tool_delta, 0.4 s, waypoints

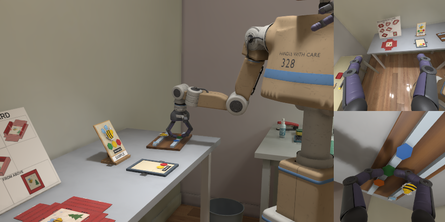R 58 460 1702, -4 99 15, -97 0 -24, 21, tips 0 -20 130, 0 17 131. L 361 -53 876, -87 46 15, 27 21 94, 126, tips 0 75 146, 0 -74 147. Base. Camera 484, 0 19 98, 100 0 0

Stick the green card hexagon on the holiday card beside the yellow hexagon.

R499501491500488500485t500502500i500497499 L500500500500500500500 B500500500
